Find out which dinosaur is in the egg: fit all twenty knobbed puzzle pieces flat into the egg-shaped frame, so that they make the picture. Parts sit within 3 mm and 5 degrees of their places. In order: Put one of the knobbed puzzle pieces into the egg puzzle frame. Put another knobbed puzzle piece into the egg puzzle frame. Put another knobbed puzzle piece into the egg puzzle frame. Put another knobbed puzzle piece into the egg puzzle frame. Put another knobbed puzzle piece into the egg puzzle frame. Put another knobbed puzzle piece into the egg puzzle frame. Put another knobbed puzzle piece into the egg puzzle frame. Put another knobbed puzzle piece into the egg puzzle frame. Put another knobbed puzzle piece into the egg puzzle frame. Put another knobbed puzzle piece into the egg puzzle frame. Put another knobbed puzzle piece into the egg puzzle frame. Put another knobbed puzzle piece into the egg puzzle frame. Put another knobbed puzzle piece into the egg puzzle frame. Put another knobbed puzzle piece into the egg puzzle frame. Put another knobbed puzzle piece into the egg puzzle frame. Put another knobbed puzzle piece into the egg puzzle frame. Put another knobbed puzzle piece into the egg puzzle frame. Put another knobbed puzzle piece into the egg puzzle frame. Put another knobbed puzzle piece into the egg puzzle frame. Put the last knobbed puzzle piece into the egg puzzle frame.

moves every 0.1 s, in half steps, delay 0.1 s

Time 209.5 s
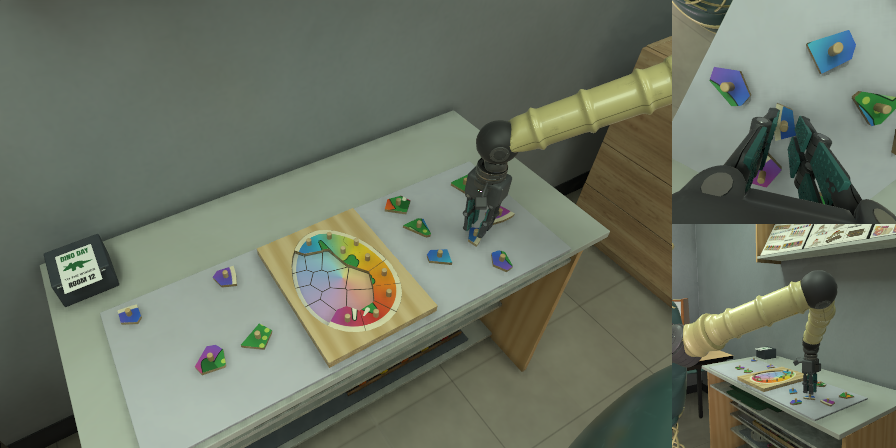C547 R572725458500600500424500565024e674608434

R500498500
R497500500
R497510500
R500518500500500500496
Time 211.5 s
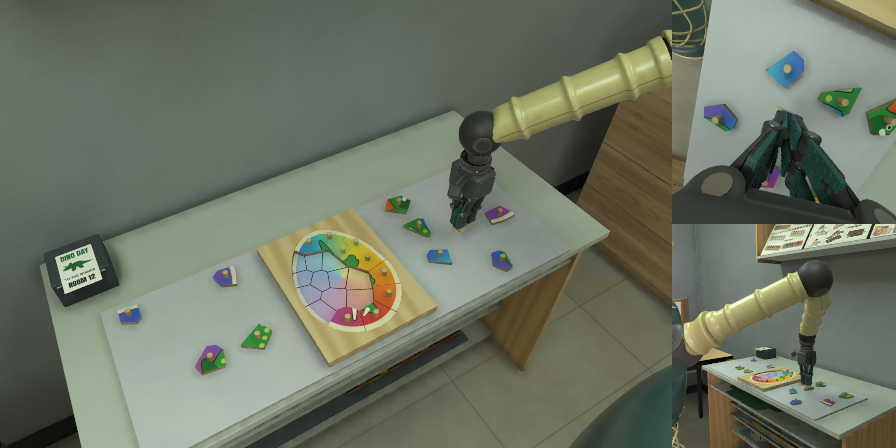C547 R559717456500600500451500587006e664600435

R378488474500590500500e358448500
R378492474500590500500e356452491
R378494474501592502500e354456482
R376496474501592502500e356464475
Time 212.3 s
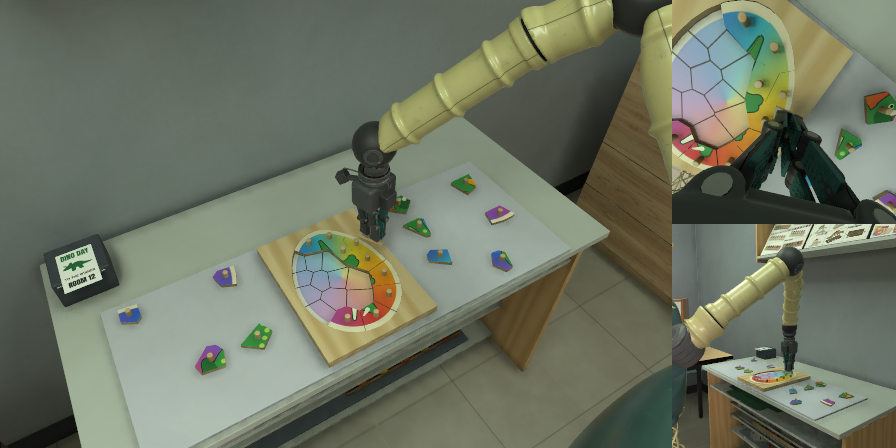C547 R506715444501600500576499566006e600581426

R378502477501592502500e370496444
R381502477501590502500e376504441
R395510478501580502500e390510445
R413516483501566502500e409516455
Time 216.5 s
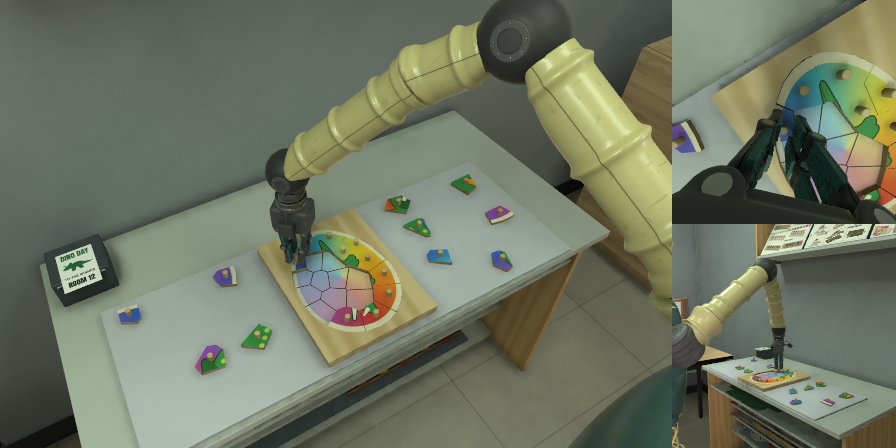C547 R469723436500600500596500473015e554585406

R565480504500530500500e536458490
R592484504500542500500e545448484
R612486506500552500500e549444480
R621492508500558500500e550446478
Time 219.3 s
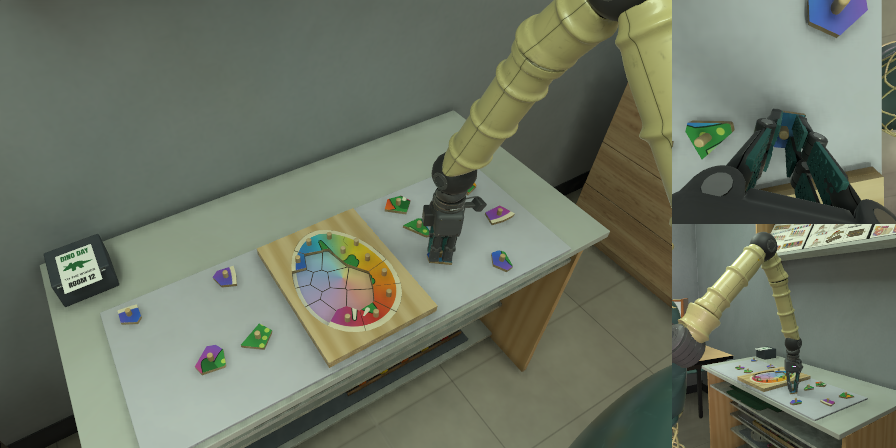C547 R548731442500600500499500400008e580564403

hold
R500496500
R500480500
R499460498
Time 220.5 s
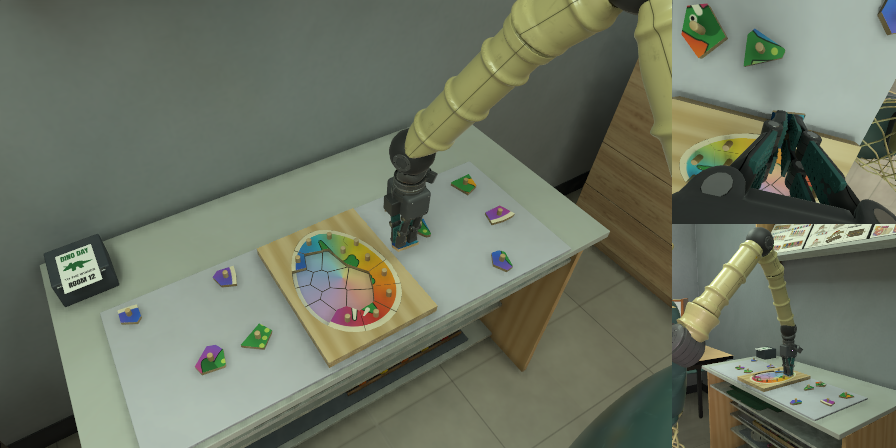C547 R523716440500600500557500418006e581561399

R365500491498408501500
R369504490498410501500
R382512490500420503500e460564543
R400520492500432503500e462562539
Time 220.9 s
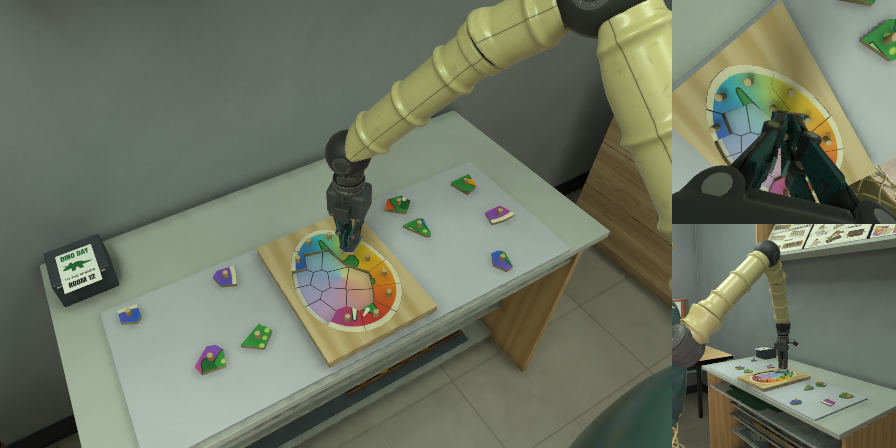C547 R494715438501600500596499473006e573572408

R432524496500452503500e470550526
R460522498500472503500e479534516
R482518497501488502500e488520508
R495518497e491512505
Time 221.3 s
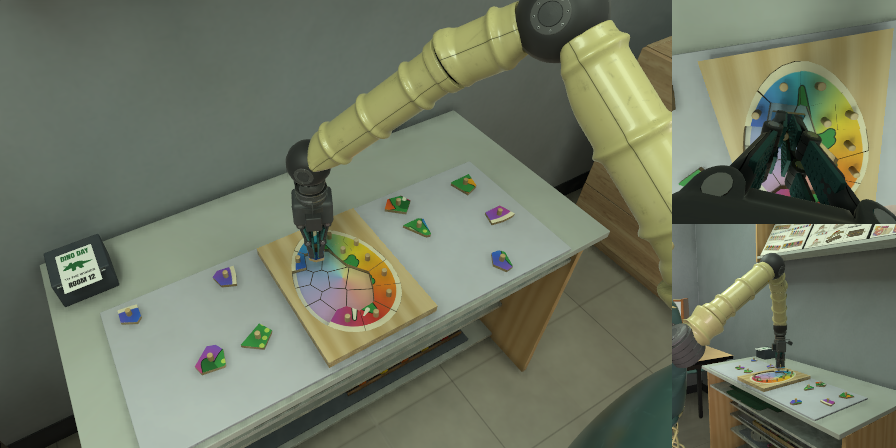C547 R478720437500600500599500510006e566583413

R502514499e497506503
R501508502e498502501
Re500502500
hold
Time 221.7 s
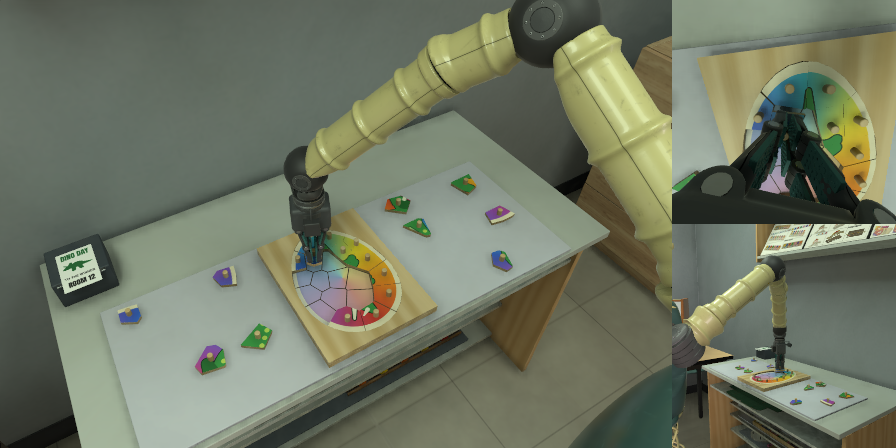C547 R477723436500600500599500512006e565585414

R502500499
hold
hold
R500508500500504500500
R503516500500508500500
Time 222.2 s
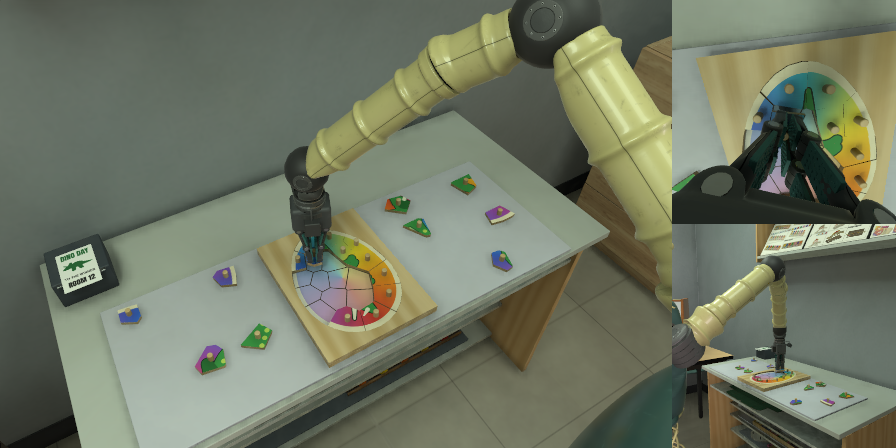C547 R477723436500600501599500512006e565585414

R502520499
R499518498
R498514501
R497510505
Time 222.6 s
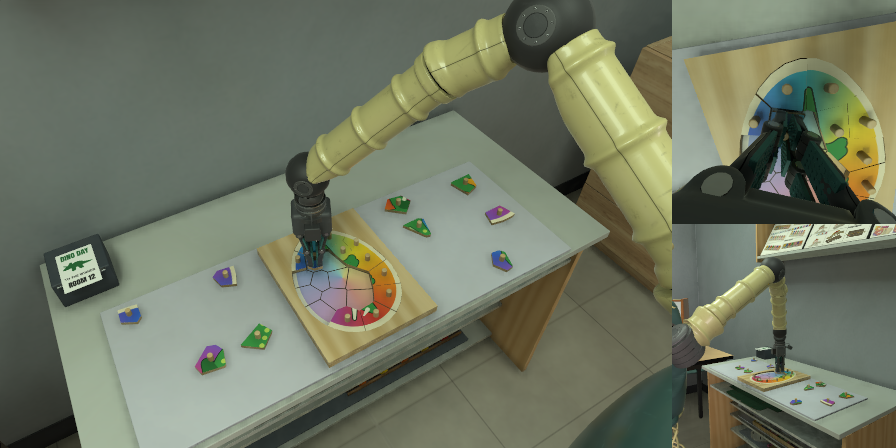C547 R478727436500600500600500508006e563587414

hold
R497500500
hold
hold
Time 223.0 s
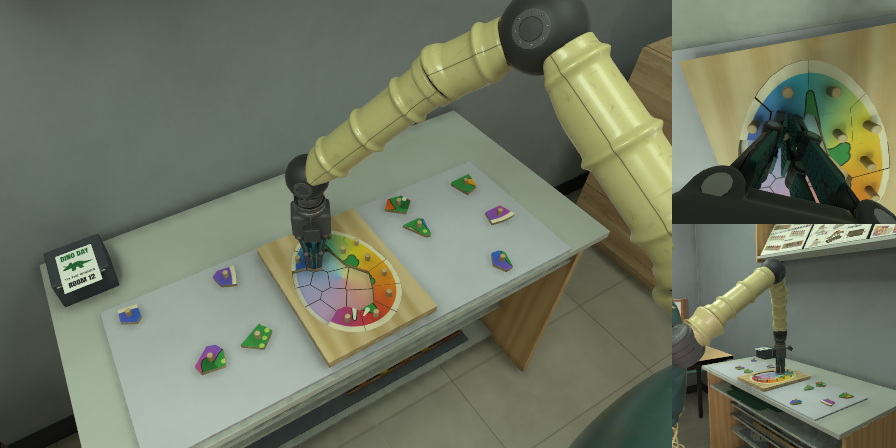C547 R477728437500600500600500508006e562588414

R500500500500500500509
hold
hold
hold
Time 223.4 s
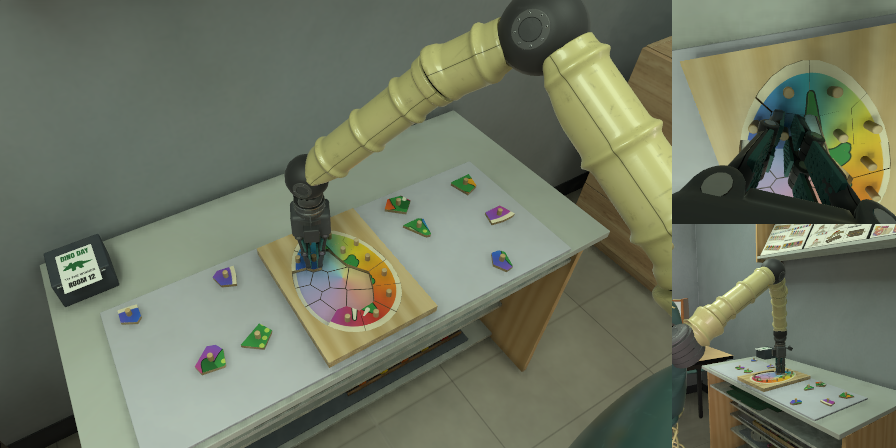C547 R477728437500600500600500508012e562588414

R499496498
R499480498
R502462499
R512458505500498500500
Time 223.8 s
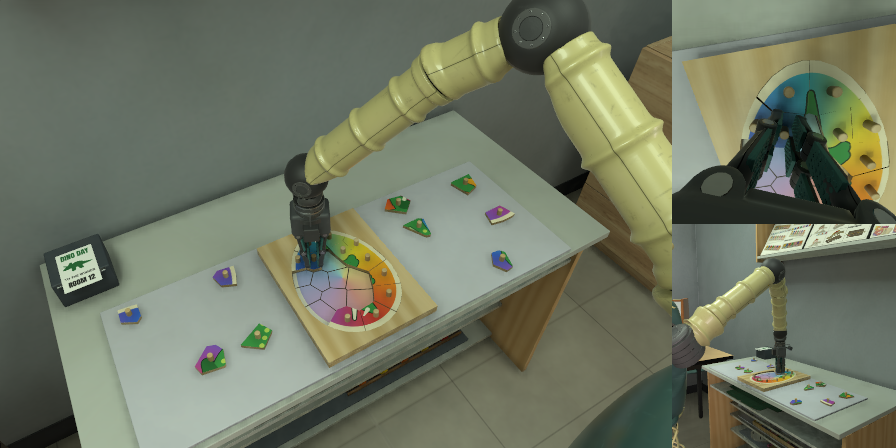C547 R477727437500600500600500508015e563587414

R526468512500494500509
R550478523499490498500e554484522
R573482532499484498500
R596486543498478501500
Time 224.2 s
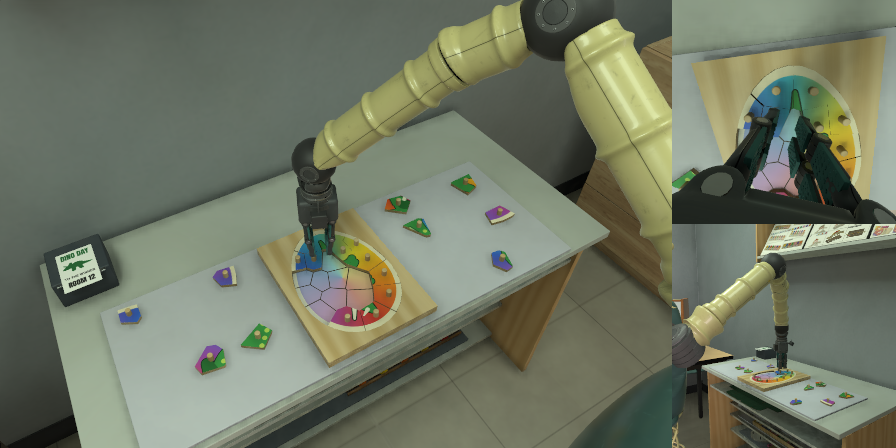C547 R483719440500600500599500512024e570582415

R612492548500476500500e604488536
R619496550500474500500e610494537
R620500551499474498500e610500534
R620510551499474498500e606508532
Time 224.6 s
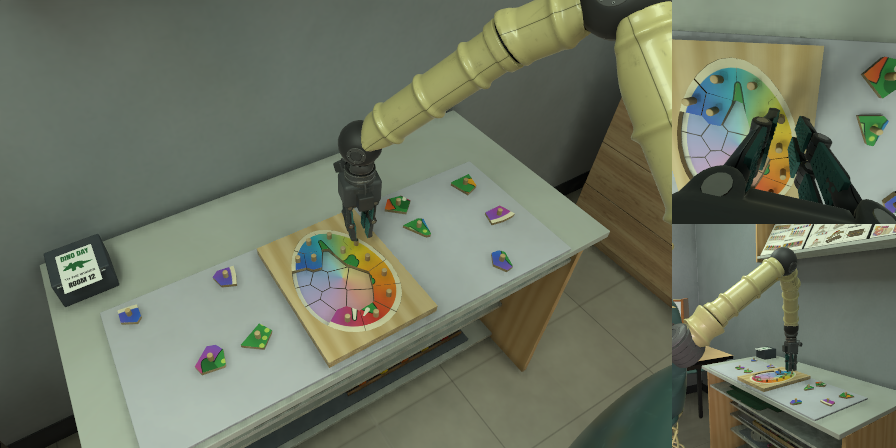C547 R506717450499600500595501530024e592579423

R617522551500474497500e602516530
R603524545502478499500e589518525
R586522537500482500500
R558520526500488497500
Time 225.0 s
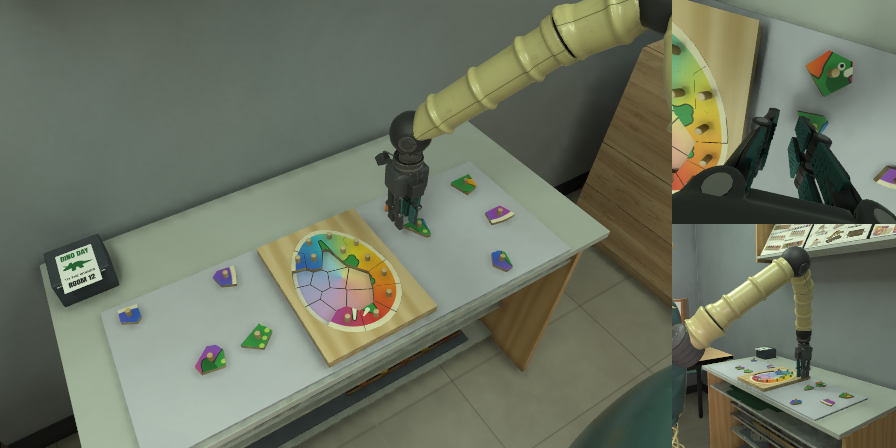C547 R530721461499600500588501547024e615582430

R533520513500492497500
R515514505
hold
hold
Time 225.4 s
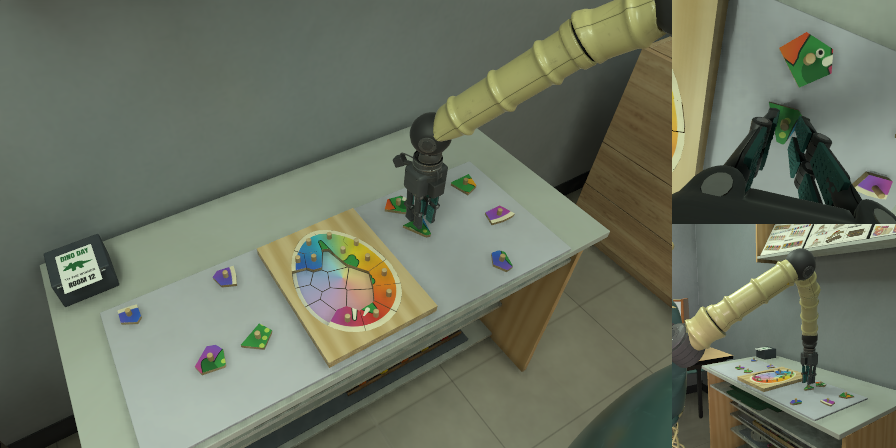C547 R539725465500600499585500553024e621585433

hold
hold
R497500500
R496506498
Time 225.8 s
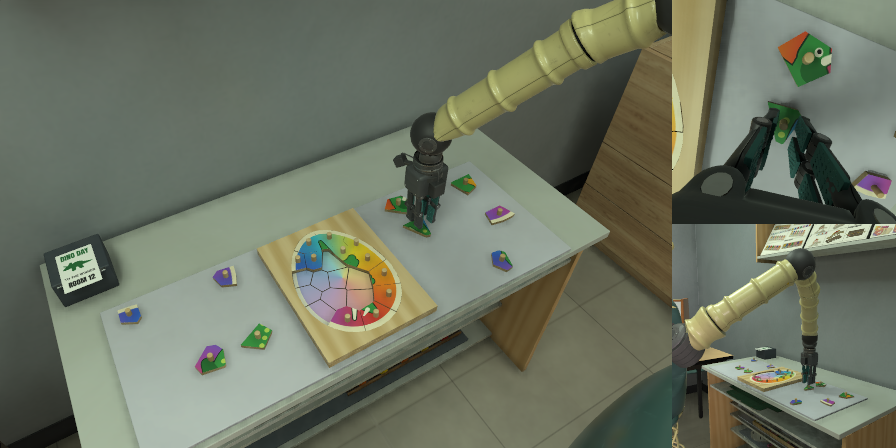C547 R539725465500600500585500553024e621585432

R496516498
R497522500500500500496
R498522501
R500516500e498510507
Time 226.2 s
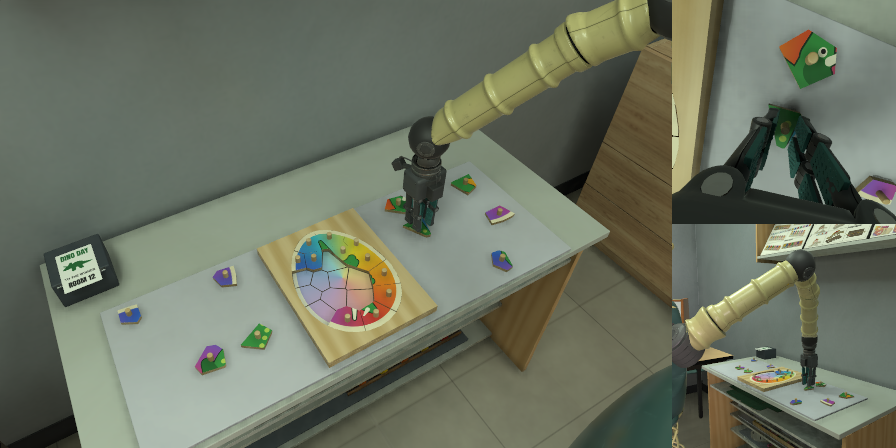C547 R539728465500600500585500553024e619586433

R500510500e501508504
R500504500501500502487e498504501
hold
hold
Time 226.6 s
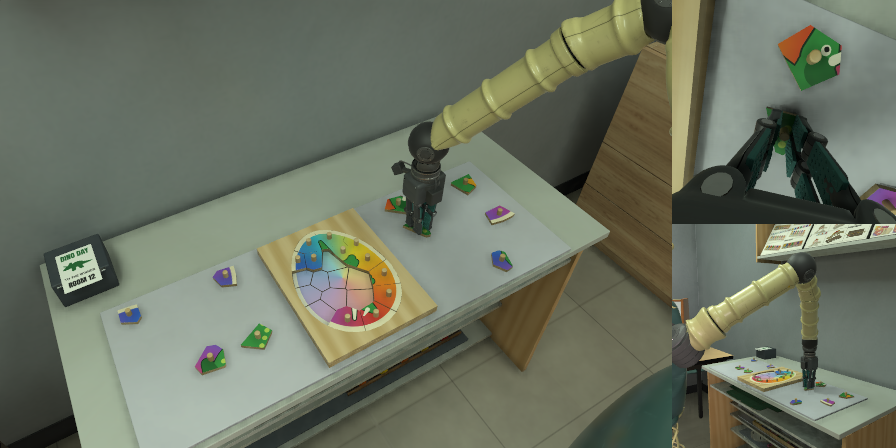C547 R539731466500600500585500553008e618588434

hold
R500488497
R500470497
R497454497500496500500
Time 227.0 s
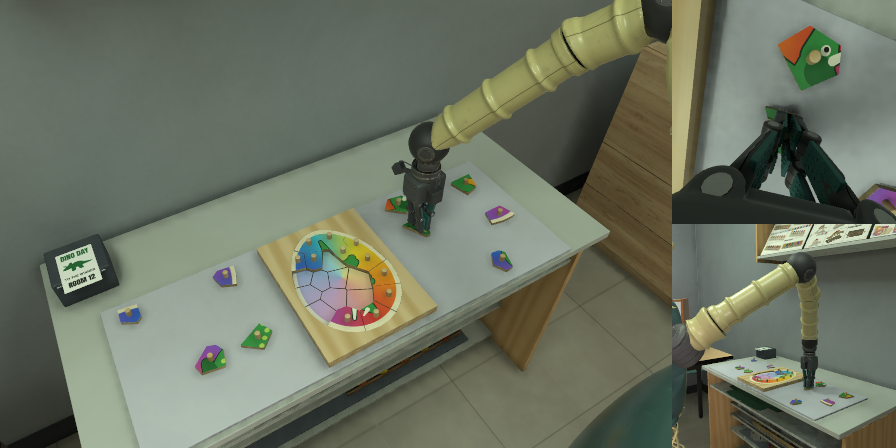C547 R539730466500600500585500553006e619587434

R492452494499486498500e520486493
R479458489499470498500e517496498
R467466484500450500500e510504502
R456474475500430500500e502514509
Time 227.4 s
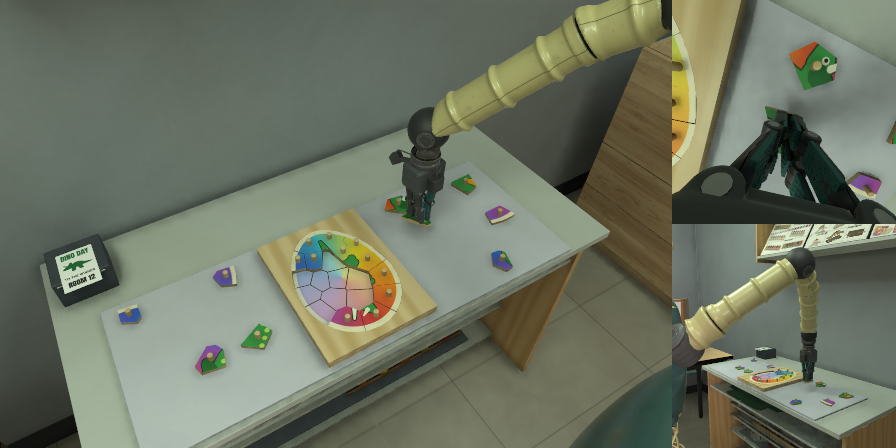C547 R537721464500600500578500562006e622584432

R447482467500414500500e493524517
R440490465500406500500e485530519
R438494466500404500500e479532519
R438496466500402500500e476532518
